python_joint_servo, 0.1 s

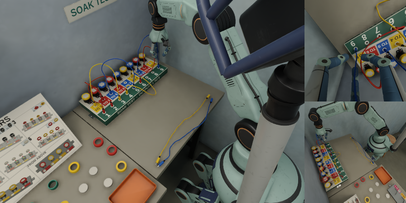R joints 21 34 64 4 72 -51, 554 -211 134, 0 -1 -100, 87 49 0, 36, tips 0 -26 147, 21 12 147, -23 13 147. Torso joints 169. Base. Camera -1 489 781, 43 -49 -76, -77 -64 -3
arm.servo_j([0.364, 0.585, 1.123, 0.066, 1.250, -0.895])
arm.gripper.move(0.036)
arm.move_thumb(0.000, -0.026, 0.147)
arm.move_index(0.021, 0.012, 0.147)
arm.move_middle(-0.023, 0.013, 0.147)
torso.move(0.169)
base.move(0.000, 0.000, 0.000)

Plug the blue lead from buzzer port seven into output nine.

arm.servo_j([0.365, 0.582, 1.113, 0.065, 1.264, -0.895])
arm.move_thumb(0.000, -0.027, 0.147)
arm.move_index(0.021, 0.013, 0.147)
